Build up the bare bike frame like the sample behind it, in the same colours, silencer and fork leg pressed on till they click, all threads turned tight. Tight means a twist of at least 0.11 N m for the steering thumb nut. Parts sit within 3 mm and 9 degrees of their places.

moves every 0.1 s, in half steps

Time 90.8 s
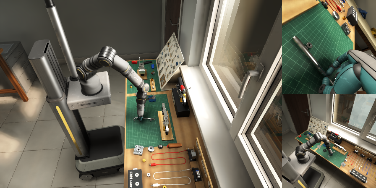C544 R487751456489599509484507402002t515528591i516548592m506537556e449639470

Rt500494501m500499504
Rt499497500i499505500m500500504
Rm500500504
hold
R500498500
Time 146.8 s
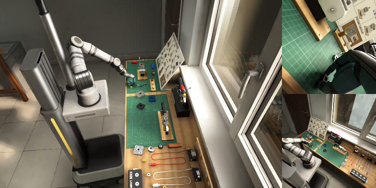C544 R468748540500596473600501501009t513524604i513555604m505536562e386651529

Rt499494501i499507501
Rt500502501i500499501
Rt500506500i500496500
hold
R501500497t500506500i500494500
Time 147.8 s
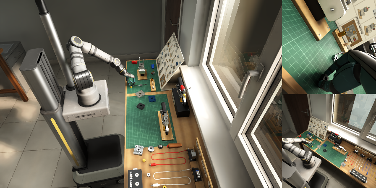C544 R468748539500596473600500501005t513528605i513552606m505537562e386651529

Rt501511496
Rt501511496i502488496m500500497
Rt501508498i501492498m500500497
Rt501505499i501495499
Rm500500497
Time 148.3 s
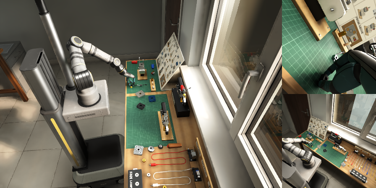C544 R468748539500596473600501501005t513527604i513552605m505537558e386651529

hold
hold
R502486499
R504470498
R504452494499502503500
R510440487496502506500
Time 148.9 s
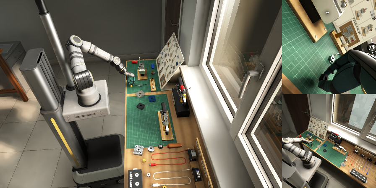C544 R469744539499596473600501501005t513527604i513552606m505537556e386648527

R522428471494502516500
R537420451493502525500
R556422423496502535500
R570428401499502538500t500507498i500494498
R580436384505500537500t501508498i501492498
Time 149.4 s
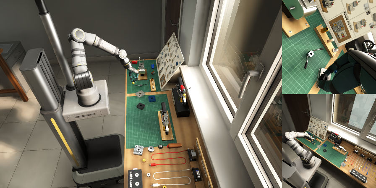C544 R476728528482593470598519499005t513527604i513552606m505537556e400632518

R584444378509498531500t501509497i501491497m500501498
R586450373514498522500t501510497
R588456372516496517500t501511497i501489497
R589460369517496508500m500500498e576478429
R589464369518496501500e566486436
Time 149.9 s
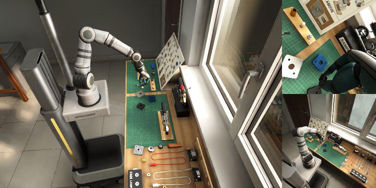C544 R494717502466592478593536504004t513528604i513552606m506538554e420621501

R585466366515496495500i502489496e559492441
R585468365515496489500e555498441
R581470362511496484500e550502445
R577472361506498480500
R571476359501498478500
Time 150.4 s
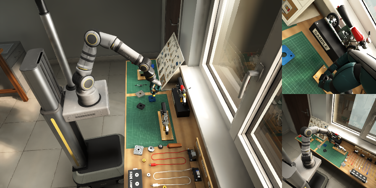C544 R512711473473596487596528510004t513528605i513551605m506537553e432621489

R566480357498500477500
R558484354493500475500
R550486356490500472500
R540496362483502472500
R530508373480502474500
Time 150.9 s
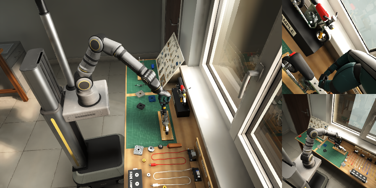C544 R524707443492598482599510509004t513528605i513551605m506537553e440623477

R517524401480502478500
R506534430485502485500
R501528462490502491500
R500516485t501508498i501493498
Rt501505499i500496499m500500501
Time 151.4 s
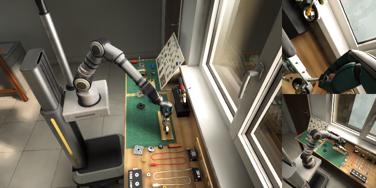C544 R527712428502596472600501507004t513528605i513552605m506537553e443625469

Rm500500502
Rm500500503
hold
hold
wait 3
R498502501502500499500
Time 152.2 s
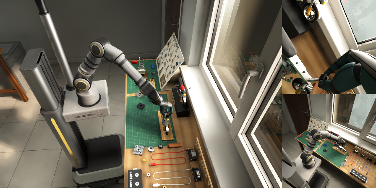C544 R527713428502596472600500507005t513528605i513552606m506537555e443625469

R498504501502498499500
R498506501
R500506500
R500508500
R500508500
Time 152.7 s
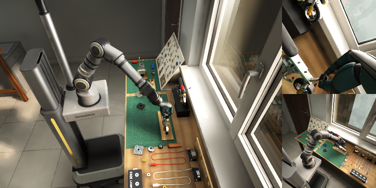C544 R526714428502596473600500508005t513528605i513552606m506537555e443625468

hold
hold
hold
R502504499
R502508499
R500512500
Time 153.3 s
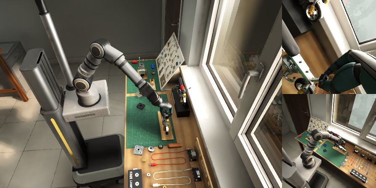C544 R526715428502596473600500508005t513528605i513552606m506537555e443625467

R500512500e506504499
R500510500503494501500
R501506497503490501500
R502502499500494500500
R504502500500506500500
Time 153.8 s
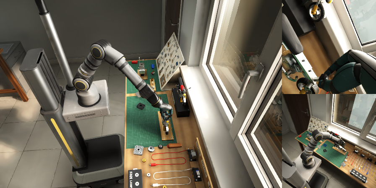C544 R526717428503596474599500511005t513527605i513552606m506537555e444626466

R502502505500516500500
R501502506500516500500
R497502503500500500500t500507498i501494498
R495500498500484500500t500508497i501493498
R498500495500486500500t501506498i501495498
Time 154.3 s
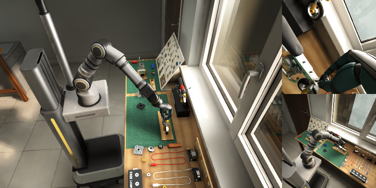C544 R526718429502596473600500508005t512528605i513552605m506537556e444626467

R502500495500498500500
R504502498500506500500i501493498
R503504501500506500500i501494499
hold
hold
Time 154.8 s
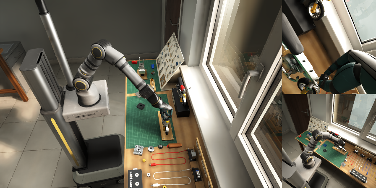C544 R526718428502596473600500508005t513528604i513552605m506538556e444626466

hold
hold
R500496500
R500492500
R500490500
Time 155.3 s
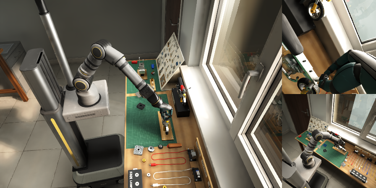C544 R526717428502596473600500508005t513528604i513552606m506538556e444626467

R500490500
hold
hold
hold
hold
R500502500506498489500e485494465
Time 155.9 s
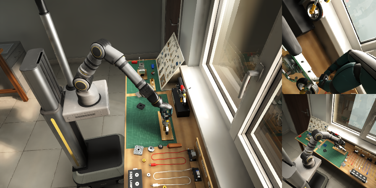C544 R526716428502596473600500508005t513528604i513552606m506538556e444625467

R496504500512494477500e470490437
R495502493511490475500
R497502493506486484500
R503500497501492493500
R504502500501502497500
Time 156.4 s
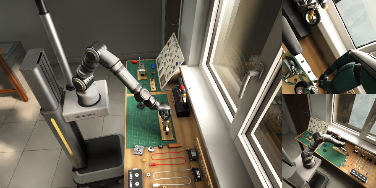C544 R526717428515597479598487514005t513528604i513552606m506538556e440624458

R504500505500512500500
R501500506500518500500
R497500503500506500500t501508498i500494498
R495502498500488500500t502509498i501493498m500500499e494500485
hold
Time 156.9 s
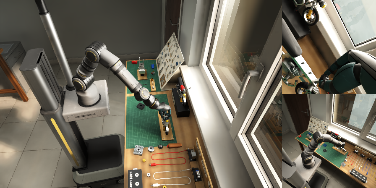C544 R526717428515597479599487511004t513528604i513552606m506538555e439624458

R499502494501496502500t502505499i501494499
R504502498t501504499
R503504501500506500500t500504499i501494498m500500501
R501504502
hold
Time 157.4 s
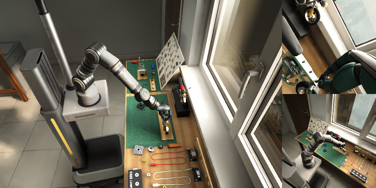C544 R526718428515597479599487511005t513527605i513552605m506537556e439624457

hold
hold
R500506500
R500510500
R500516500
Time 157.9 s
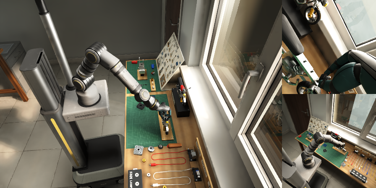C544 R526719428515597479599487511005t513528605i513552605m506538556e440625457

R500518500
R500520500
R500516500
R500510500
hold
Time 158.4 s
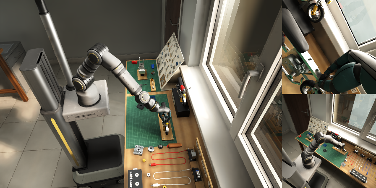C544 R526722428515597479599487511005t513528604i513553605m506538556e442626457

hold
Rt501506498i500493498
Rt501507498i500492498
Rt501506498i501493498m500500499
Rt501502500i501498500m500500499
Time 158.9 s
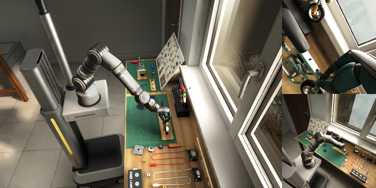C544 R526722428515597479599487511004t513529604i513553606m506538555e442626457

Rt500499500i501500500m500500501
Rt500498500i500501500m500500501
Rt500497500i500502500
Rt500497500i500502500
Rt500497500i500503500
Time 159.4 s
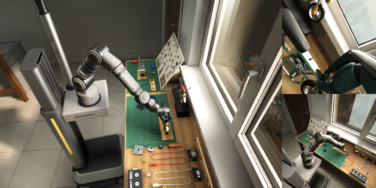C544 R526722428515597479599487511009t513525604i513556606m506538556e442626457

Ri500502500
Rt500498500
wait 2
R500494500
R501486502
R499476503t500499500
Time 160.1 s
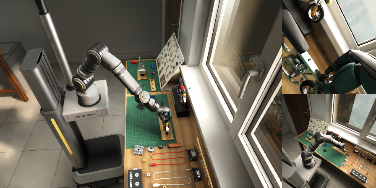C544 R526721428515597479599487511012t512523604i513557606m506538556e441626457

R499468503m500499503
R498474501m500499504
Rm500500505
Rm500500502
Rm500500502
hold
R501498502t500497500i499502499
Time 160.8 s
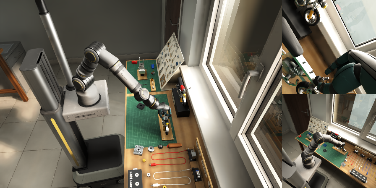C544 R526717429515597479599487511012t512522604i513557606m506537561e439624457

R500488504t500492500i499507499m499500501
R496476511500496500500
R492466521502488499500i500505500
R487462536504480500500
R481464556507472501500
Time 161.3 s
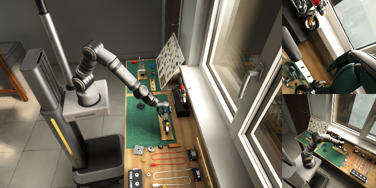C544 R525713432516597481598487516023t512515604i513564605m505537562e436622459

R474468575507464501500
R468474597510456502500
R462482613511450504500
R461490626511448506500
R459496631511448506500
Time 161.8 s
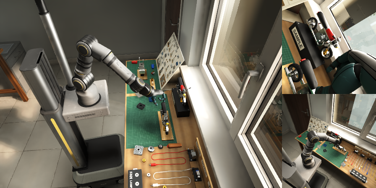C544 R518707453519598492588487545023t512515604i513564605m505537562e429618464

R459502631510448509500
R459508631511448510500
R461514631510450513500
R461518631509450516500
R461522631509450516500
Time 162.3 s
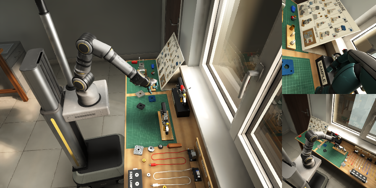C544 R509709482511599505567488574023t512515604i513564605m505537562e428617467

R460524629507450516500
R460530629505452517500
R460534629504452518500
R462538628502454519500
R462544628501452522500
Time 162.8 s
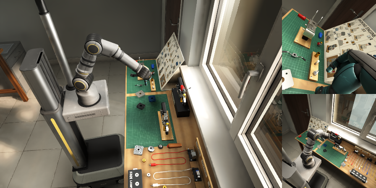C544 R500716510495599510537492592023t512515604i513564605m505537562e437621471

R463550624499452522500
R463558619497452523500
R465566605496456521500
R468572591495460518500
R474570564496470515500
